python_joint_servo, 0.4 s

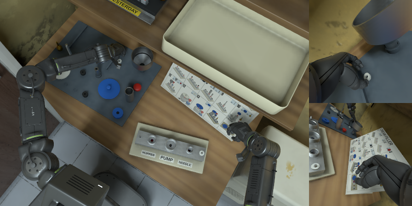R joints 108 51 -106 74 126 -63 -44, 601 -259 173, 0 0 -100, 51 86 0, 8, tips 12 29 104, 20 50 105, 5 50 105, -8 34 56, -18 32 50. L joints 98 55 -112 81 70 -45 46, 636 359 42, 0 0 -100, -99 -13 0, 34, tips 12 -16 104, 20 -63 105, 5 -63 105, -9 -34 55, -18 -33 50. Torso joints 719. Base. Camera 182 -125 1251, 29 17 -94, 60 -79 5
right.servo_j([1.885, 0.888, -1.849, 1.289, 2.201, -1.095, -0.763])
right.gripper.move(0.008)
right.move_thumb(0.012, 0.029, 0.104)
right.move_index(0.020, 0.050, 0.105)
right.move_middle(0.005, 0.050, 0.105)
right.move_ring(-0.008, 0.034, 0.056)
right.move_little(-0.018, 0.032, 0.050)
left.servo_j([1.702, 0.967, -1.961, 1.420, 1.225, -0.789, 0.802])
left.gripper.move(0.034)
left.move_thumb(0.012, -0.016, 0.104)
left.move_index(0.020, -0.063, 0.105)
left.move_middle(0.005, -0.063, 0.105)
left.move_ring(-0.009, -0.034, 0.055)
left.move_little(-0.018, -0.033, 0.050)
torso.move(0.719)
base.move(0.000, 0.000, 0.000)

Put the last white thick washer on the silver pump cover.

right.move_index(0.020, 0.049, 0.105)
right.move_middle(0.006, 0.049, 0.105)
right.move_ring(-0.008, 0.035, 0.055)
right.move_little(-0.018, 0.032, 0.051)
left.servo_j([1.678, 0.957, -1.996, 1.416, 1.188, -0.744, 0.843])
left.gripper.move(0.027)
left.move_thumb(0.013, -0.019, 0.105)
left.move_index(0.020, -0.060, 0.105)
left.move_middle(0.005, -0.060, 0.106)
left.move_ring(-0.009, -0.033, 0.055)
